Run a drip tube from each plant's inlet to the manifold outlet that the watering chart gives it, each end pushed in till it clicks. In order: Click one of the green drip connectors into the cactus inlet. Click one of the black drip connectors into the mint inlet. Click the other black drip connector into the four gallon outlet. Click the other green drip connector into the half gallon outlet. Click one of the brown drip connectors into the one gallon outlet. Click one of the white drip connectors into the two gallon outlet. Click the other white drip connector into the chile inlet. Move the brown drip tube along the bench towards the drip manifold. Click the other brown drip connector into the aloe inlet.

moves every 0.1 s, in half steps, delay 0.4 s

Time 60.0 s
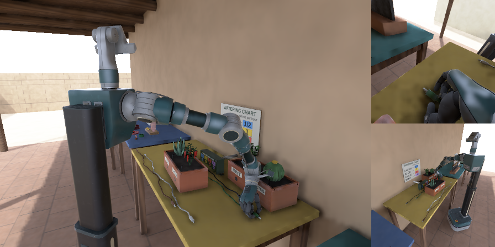C513 R576656446527591470425500434016t517525607i517569607m506543574r490540566l479539560e541551446

Rt501505500i500495500
hold
Ri500495500
Ri501495500
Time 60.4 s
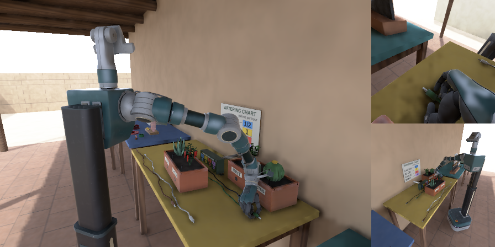C513 R576657446527591470425501434016t517525607i517569607m506543574r490540566l479539560e541552447

Rt500501500i501495500
Rt500502500i501495500
Rt500503500i500495500
Rt500504500i500495500
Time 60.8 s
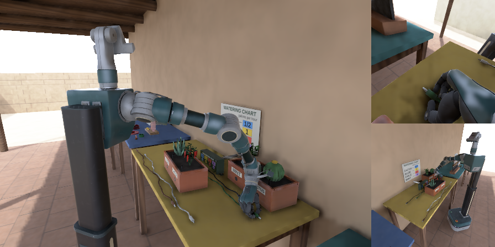C513 R576657446527591470425501434009t517530607i518563608m506543574r490540566l479539560e541552447

Rt500502498i500497498r500500499l500500499
Rt501509495i502492494m500500497r500500497l501500497
Rt502515492i503487491
Rt502515492i503486491m500500497r500500497l501500497
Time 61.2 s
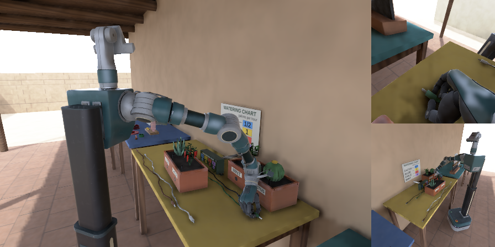C513 R576657446527591470425501434004t517532607i518558608m506543574r490540566l479539560e541552447

Rt502515492i503485491m500500497r500500497l501500497
Rt502515493m500500497r500500497
Ri503484491m500500497r500500497l500500498
Rm500500497r500500497l500500498
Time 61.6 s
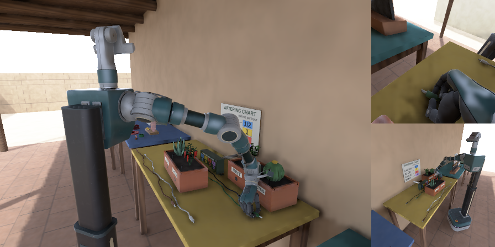C513 R576657446527591470425501434001t517534605i519557607m506543571r490540564l479539557e541552447

hold
Rm500500497r500501498l500501498
hold
hold
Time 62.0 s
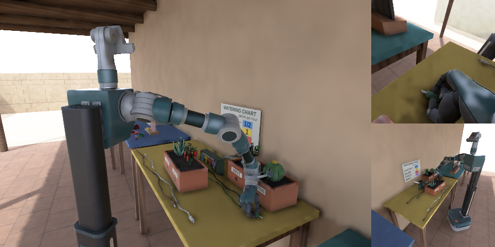C513 R576657446527591470425501434000t517535605i519557608m506543568r490540560l479539554e541552447

Ri503484489m500501498r500501499l500501499
R500500497
R499484496
R500462493500498500500m500501499r499501499l500501499
R497448472500494500500
R489448446500488500500
R489458416500480500500r500502499
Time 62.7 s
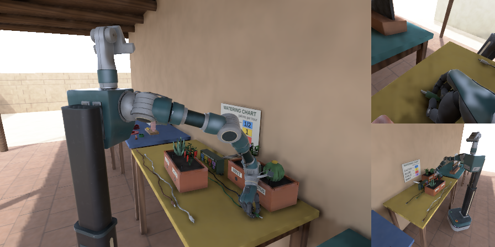C513 R576657445527591470425500434001t517535605i519557608m506544563r490541557l478541552e541552447

R492468406500474500500
R495478416498470501500
R495484444497466502500
R494492482495464504500
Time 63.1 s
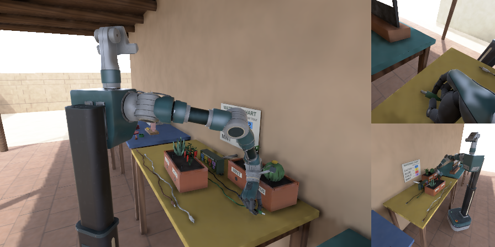C513 R577648440528591471428500431001t517535605i519557608m506545562r490542556l478542551e544543436

R492498513494464505500
R491502534494464505500
R491504544494464505500
R493504548492464503500
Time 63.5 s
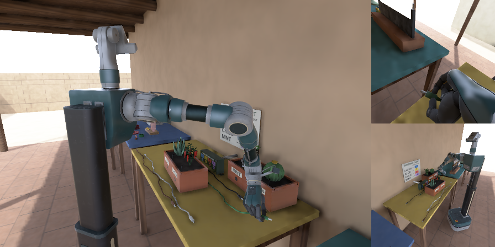C513 R576643424532592477444499417001t517535605i519557608m506545562r490543556l478542551e542536420

R493504548492464503500
R492504546492466503500
R492504546492466503500
R494504545491464502500t503514493
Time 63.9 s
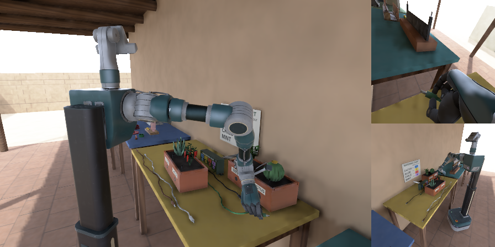C513 R575643429535592482468493406001t517535605i519557608m506545562r490543556l478542551e543536421

R492506546491464502500
R492506546490464500500
R492504546490466500500e499518526
R492504543493466500500e498516521
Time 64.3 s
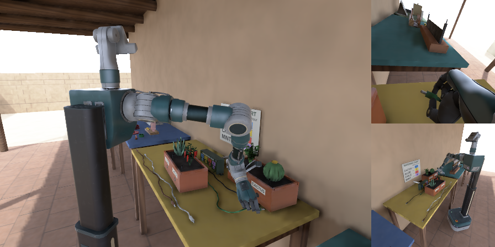C513 R574644440536592485492487401001t517535605i519557608m506545562r490543556l478542551e543538428

R492504539493470500500
R494502529494476499500
R496500521496484498500
R497500510499492498500
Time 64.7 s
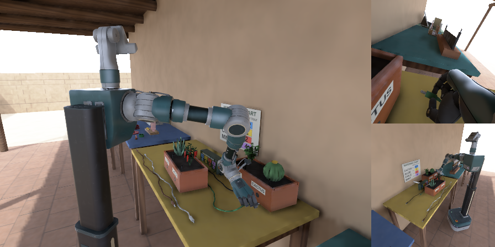C513 R573646450539591488518480404002t517535605i519557608m506545562r490543556l478542551e544541434

hold
hold
hold
R504500512500500503500
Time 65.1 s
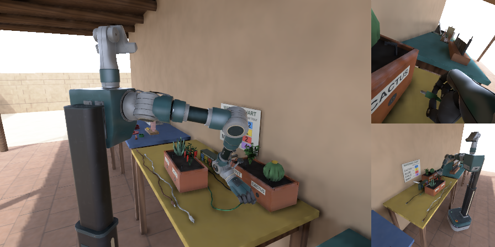C513 R573647457541591491535476409002t517535605i519557608m506545562r490543556l478542551e543543437

R510502527498502507500
R514504539497502510500
R516504541496502508500
R514502535498500507500
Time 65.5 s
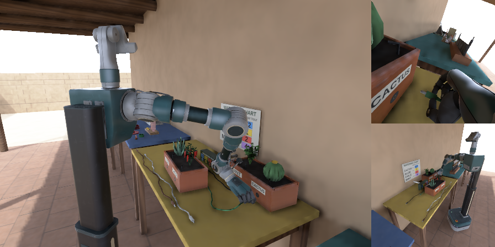C513 R573647457541591492536476410001t517535605i519557608m506545562r490543556l478542551e543543438

R510500523499500506500
R503500510t504514493i503484488
hold
hold
